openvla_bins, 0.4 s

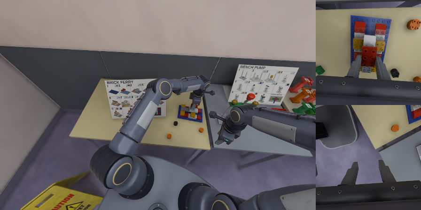R 307 166 604, 0 59 80, 50 -70 51, 46. L 260 1 882, 1 59 80, -21 79 -58, 31. Base. Camera 828, 0 -59 -81

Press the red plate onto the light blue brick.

128 128 128 128 128 128 106 128 132 133 128 127 129 48 128 128 128
